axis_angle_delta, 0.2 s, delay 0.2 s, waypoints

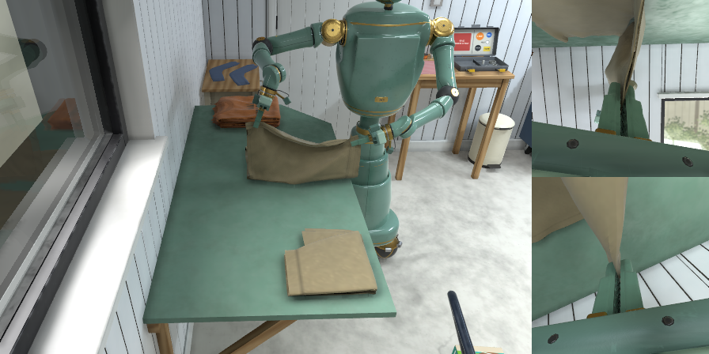R 441 -575 244, 27 -35 -90, 96 1 28, 3. L 458 -178 166, 1 -94 -33, 97 -8 24, 3. Base. Camera 2027 -561 1039, -83 1 -55, 2 100 0

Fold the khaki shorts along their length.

right position: -6.1 0.0 -2.0; rotation: 0.29 -0.95 0.10 8.0; gripper: 0.3
left position: -3.3 0.0 -1.1; rotation: 0.00 -0.94 -0.33 12.5; gripper: 0.0
base: 0.0 0.0 0.0
